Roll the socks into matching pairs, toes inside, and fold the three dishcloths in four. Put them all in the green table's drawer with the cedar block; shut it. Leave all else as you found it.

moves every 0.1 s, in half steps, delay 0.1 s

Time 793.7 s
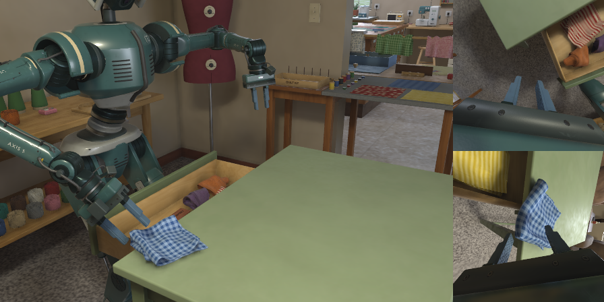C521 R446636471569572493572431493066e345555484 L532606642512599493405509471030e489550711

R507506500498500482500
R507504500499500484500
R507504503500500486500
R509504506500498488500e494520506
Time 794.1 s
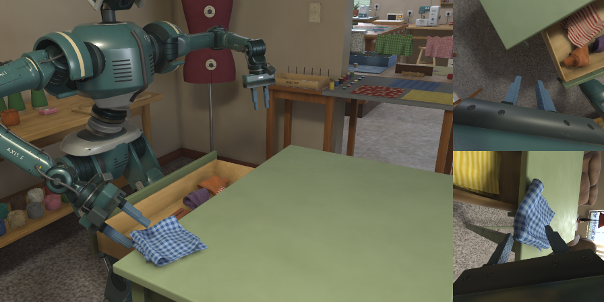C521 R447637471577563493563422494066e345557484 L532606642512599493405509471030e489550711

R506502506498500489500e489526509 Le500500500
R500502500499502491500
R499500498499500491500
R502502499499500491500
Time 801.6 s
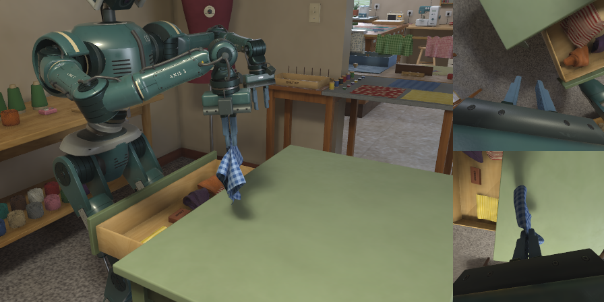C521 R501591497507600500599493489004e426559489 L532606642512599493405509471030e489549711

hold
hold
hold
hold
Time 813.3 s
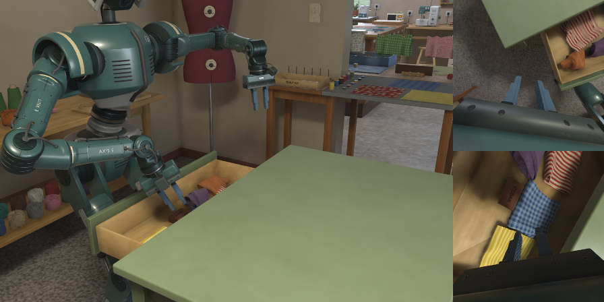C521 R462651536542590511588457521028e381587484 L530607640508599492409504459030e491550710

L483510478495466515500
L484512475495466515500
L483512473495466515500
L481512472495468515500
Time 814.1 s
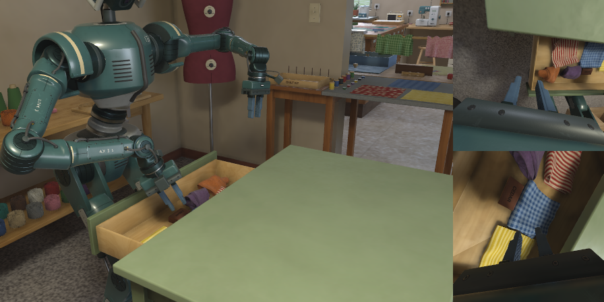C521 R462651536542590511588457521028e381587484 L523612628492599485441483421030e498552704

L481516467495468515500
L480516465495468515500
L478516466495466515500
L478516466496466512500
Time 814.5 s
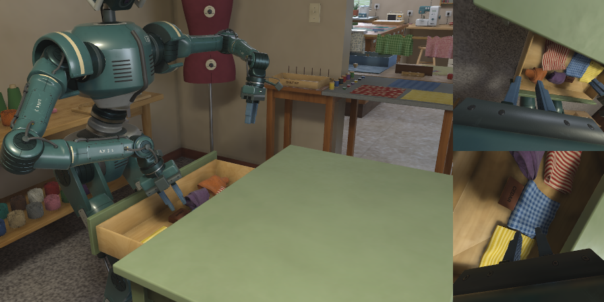C521 R462651536542590511588457521028e381587484 L519615621485597479464475410030e500553702

L479516468494468513500
L481516467495468515500
L479516468498470518500
L478518466499472520500
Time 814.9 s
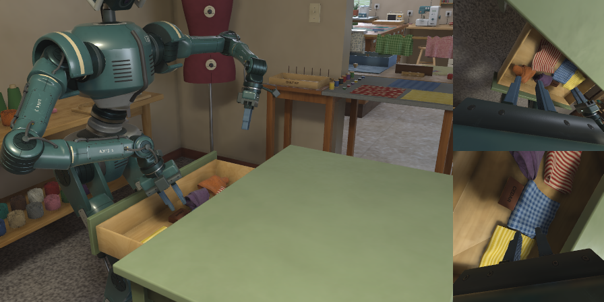C521 R462651536542590511588457521028e381587484 L514618614481594472489470405030e502555699

L478520469497472521500e514504481
L478522469498474523500
L478522466498474523500
L475524466500474522500
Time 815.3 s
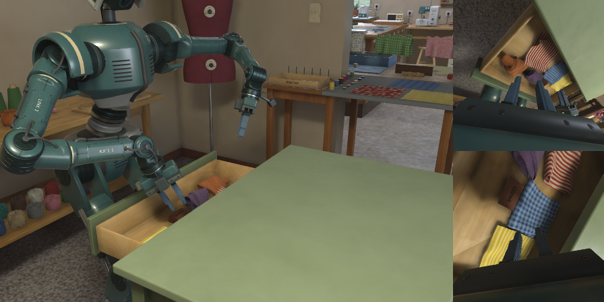C521 R462651536542590511588457521028e381587484 L509623607472590466513469406030e505556696

L475526466500472522500
L477526465498474523500
L477526465497474521500
L477526465497474521500
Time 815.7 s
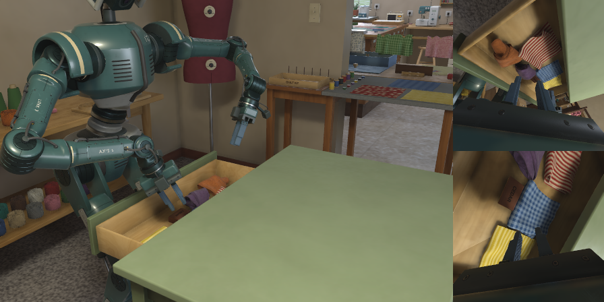C521 R462651536542590511588457521028e381587484 L505628600465584459536472411030e508560692

L477526465500474522500
L477528465500472522500
L476528463498472523500
L477526465498474523500
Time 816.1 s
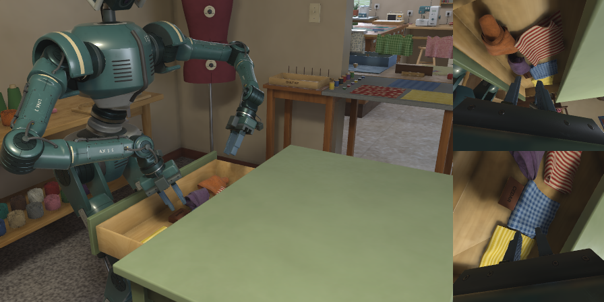C521 R462651536542590511588457521028e381587484 L500634592461578451557479420030e509565688

L479526464498474523500
L478526462499474520500
L478526462500472522500
L478524462499474520500
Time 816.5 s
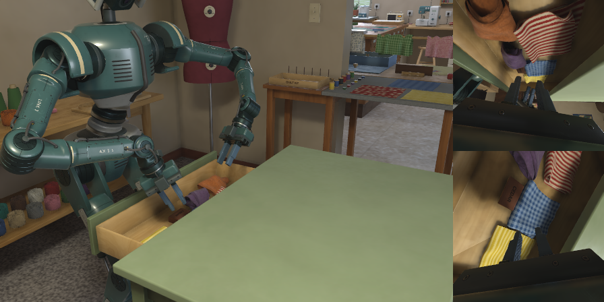C521 R462651536542590511588457521028e381587484 L495640584459571442573488433030e511570683

L475524461497484517500
L473526458495492510500
L472528454495496508500
L471530452497496507500e508528454
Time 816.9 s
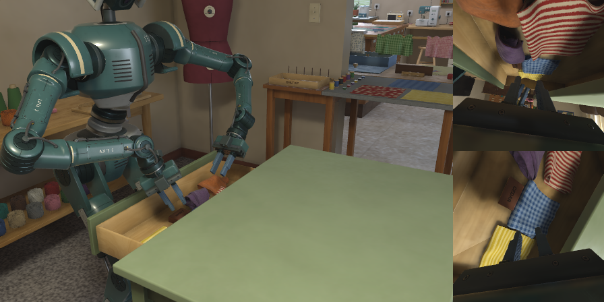C521 R462651536542590511588457521028e381587484 L489645576458565436581495442030e511577677

L472528454497496507500
L477524460497496507500
L480516470495496508500
L487510480497496507500
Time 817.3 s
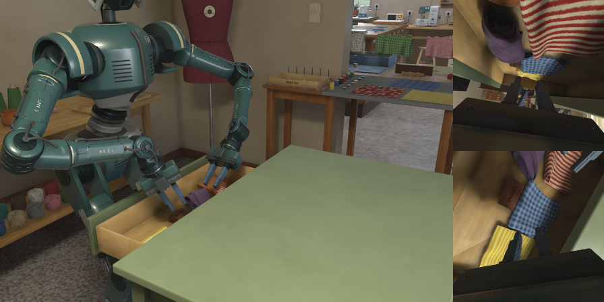C521 R462651536542590511588457521028e381587484 L484651566456561434583499444030e512583669

hold
hold
L500500500498500501500
hold
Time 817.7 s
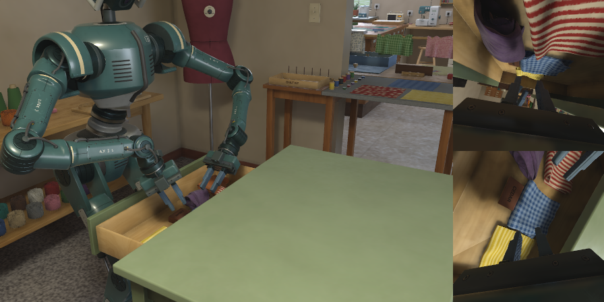C521 R462651536542590511588457521028e381587484 L483651565456559433584500445030e511584668

hold
R497488499496492501500 L505492508503500498500
R496474501491484504500 L511486517504502495500
R496462501489480505500 L516478525506502494500
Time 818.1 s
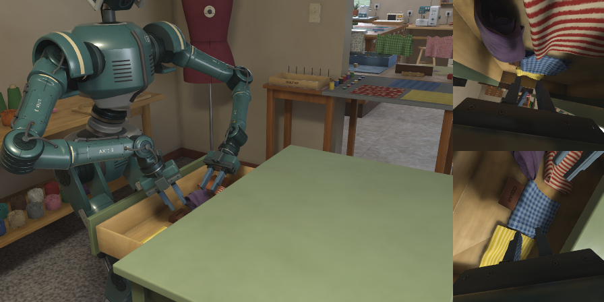C521 R462650536541591510587458525028e382586483 L483650565456560433584500445030e512582669

R494458502489480505500e518472488 L517476530506502494500
R493456500489480505500 L518472531506502494500
R494458502489480505500 L519472533504502495500
R495462503490480507500 L523472535505502497500
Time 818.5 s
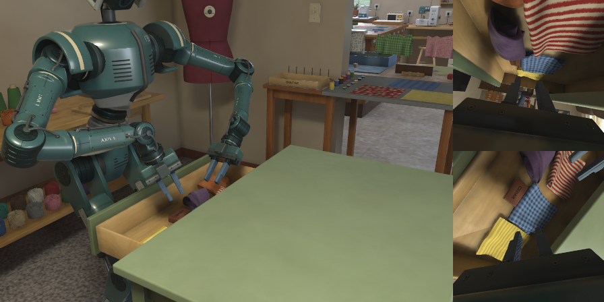C521 R460641536536593508584463541028e385580481 L487645572458564436583498444030e513575675

R495468503489480505500 L524472537506502494500
R495476503488474503500 L524472537507506488500
R495482503485468503500 L522472538507512486500
R494484506485466503500 L525472541508516483500
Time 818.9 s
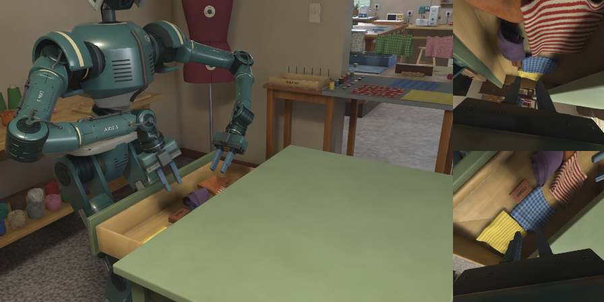C521 R459635536532594506576470558028e388577480 L492639580460570440581495441030e512568681

R495486508485466503500 L527470545510518482500
R497486509484464501500 L529468548509516480500
R498488511482466502500 L529468548507516481500
R499488513483466504500e533486500 L530470550508516483500
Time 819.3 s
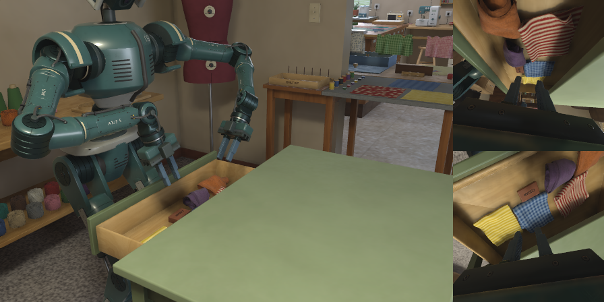C521 R459632538530595503559479578028e393576480 L498633589464578449572489432030e510561688

R498490516485466503500 L532470549510516482500
R497490514484464501500 L532470549510516482500
R498492516484464501500 L533470550510516482500
R500494514483466504500 L533472550510516482500
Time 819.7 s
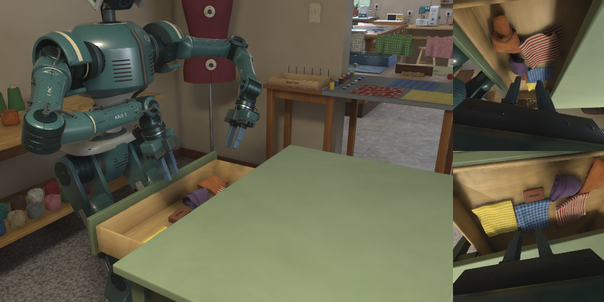C521 R458629541528596499537490593028e399573480 L504626600469586458562485423030e507556694

R501494516483466504500 L532472549509516480500
R499496517483466504500 L531474547507516481500
R499498517485466503500 L532478546508516483500
R500500519487466502500 L531480544508518483500
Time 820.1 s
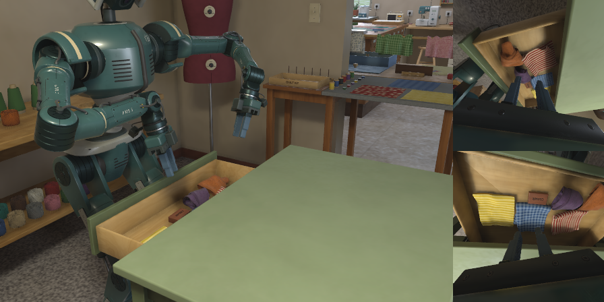C521 R458628544526596494512503599028e407572482 L511620610478592467550482416030e502553699

R500502522488466503500e535490510 L531480544505522482500
R500502526489466505500 L533480547503522483500
R501504531490466507500 L534480549503522483500
R503504534489466505500 L536480548502522482500
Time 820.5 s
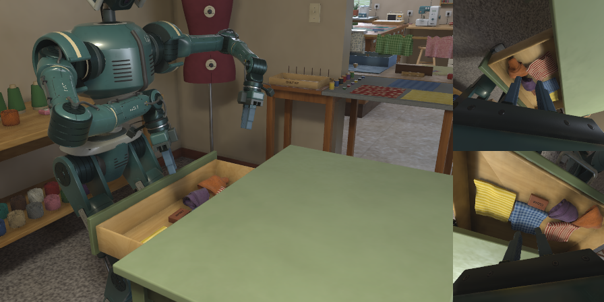C521 R458629549525596492487511599028e415571485 L518616620485595473535480408030e498552704

R501506535489466505500 L536482548503522483500
R502506537489466505500 L536482548505522482500
R502506537489466505500 L537482545505522482500
R504506536489468505500 L533484540503520483500
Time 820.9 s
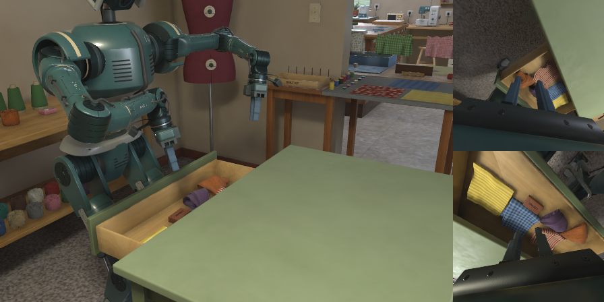C521 R459630557524597490462518591028e424571491 L525612630493597478516479404030e493550709

R506508534490466507500 L531486540503520483500
R505506533490466507500 L526488533502522482500
R502506529489466505500e539488530 L522490526503522483500
R502504525489466505500e535486528 L516492518505522482500
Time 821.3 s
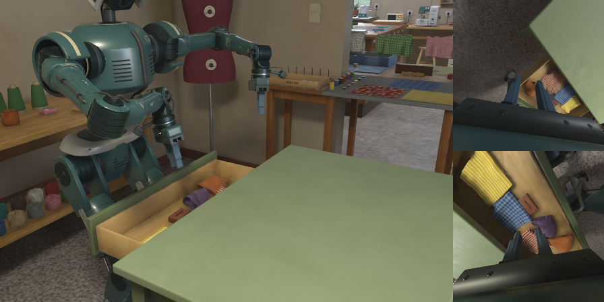C521 R460631564522597488441523577028e433570497 L532609638502598480498480402030e489550712

R504504521489466505500e531486525 L512496511503520483500
R503504515489466505500 L506498506502512489500
R501502509491470504500
R501500504495482503500
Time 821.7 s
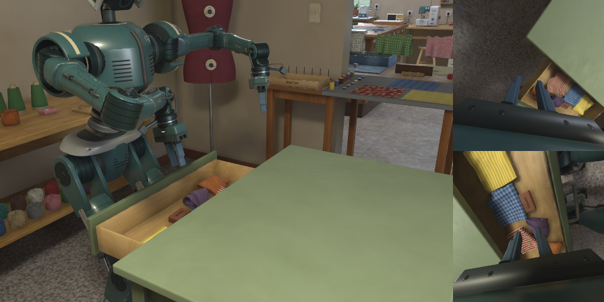C521 R460632568522596486423526558028e438567502 L534608640510598482485484402030e487550713

R500500500498492501500
R500500500
hold
hold
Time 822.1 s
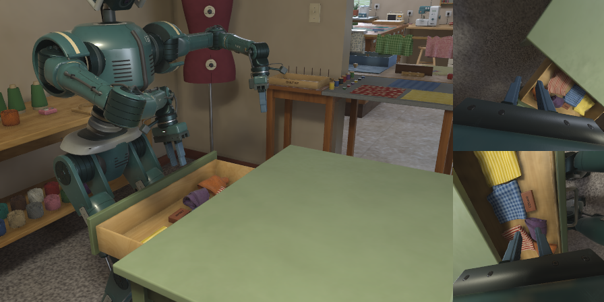C521 R460632568522596486419526552028e439567502 L534608640510598482486484402030e487550713

hold
B496500500
B484500500
B468500499
B454500499
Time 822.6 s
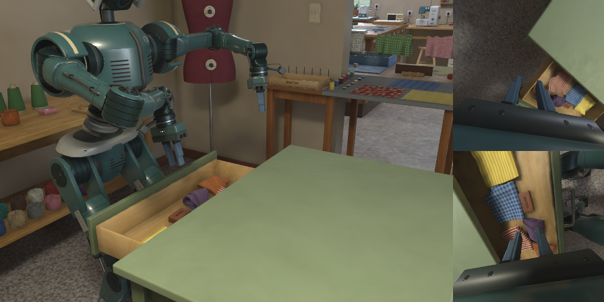C521 R456632571522597486419526553028e433567505 L529609643509598482486484402030e482550716

B447500499
B449501499
B457501499
B471500499
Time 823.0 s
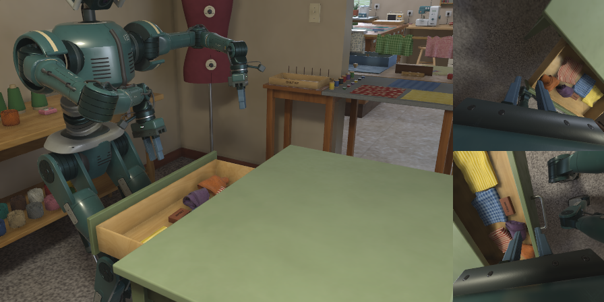C521 R437632583522596485419527553028e416567517 L511608655510598482485483402030e465550727

hold
hold
hold
hold
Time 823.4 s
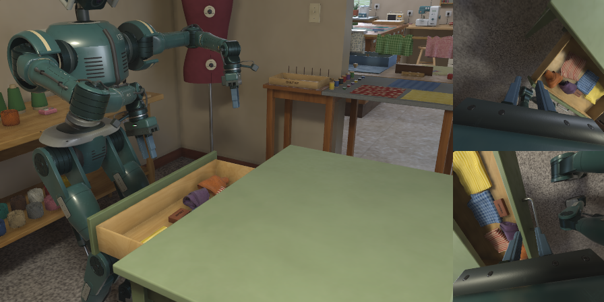C521 R435632584522596485419526553028e413567518 L509608656509598482485484402030e463550729

hold
hold
hold
hold
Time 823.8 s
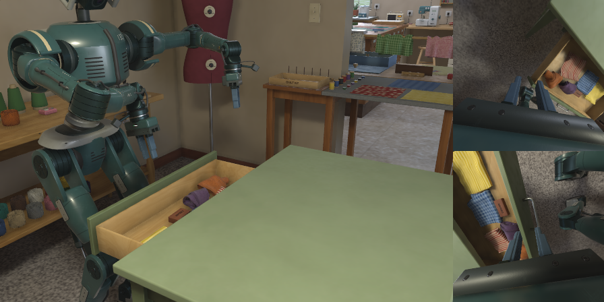C521 R435632584522596485419526553028e413567518 L509608656509598482485484402030e463550729

R500514500
R500528500499500498500
R500540500
R501546502499500498500
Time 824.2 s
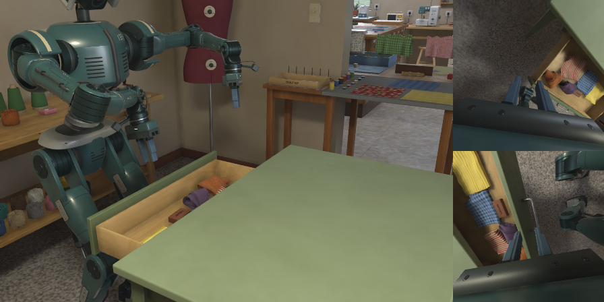C521 R435637584523596485420527553028e413569519 L509608656509598482485484402030e463550729

R503550501
R502550499499500498500
R500548500
R500546500499500498500
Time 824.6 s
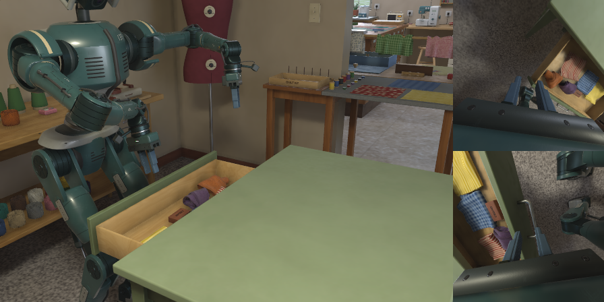C521 R435647584524596484420528553028e412575521 L509608656509598482485484402030e463550729

R503546501499500498500
R503546498
R503544498499500498500e497516507
R505544497e498516508
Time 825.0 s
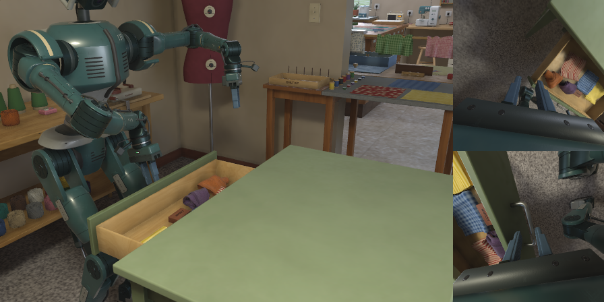C521 R436657584525595483420530552028e411580523 L509608656510598482485484402030e463550729

R505542497e497516507
R504538495
R505526497501500497500
R503516498
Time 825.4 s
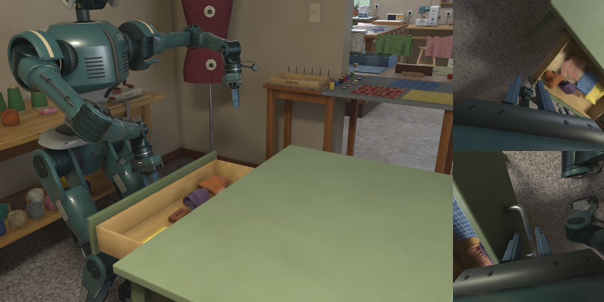C521 R437665583525595483420531552028e410583524 L509608656509598482485484402030e463550729

R502508499
hold
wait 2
R500500500500500500472
hold
